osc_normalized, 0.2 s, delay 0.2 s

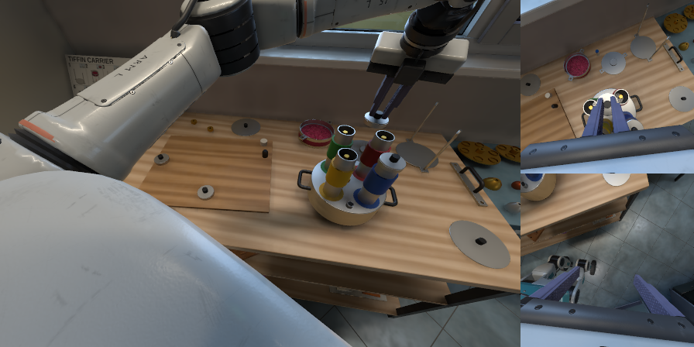R 269 -349 305, 0 0 -100, 0 -100 0, 128. L 643 62 305, 37 7 -93, 19 -98 0, 17. Base. Head 36 49. Camera 133 47 557, 53 39 -75, 59 -81 0

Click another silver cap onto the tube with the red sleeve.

[0.000, 0.000, 0.000, 0.000, 0.000, 0.000, -1.00, 0.032, -0.056, -0.108, 0.000, 0.000, 0.000, 1.00, 0.000, 0.000, 0.000, 0.000, 0.000]
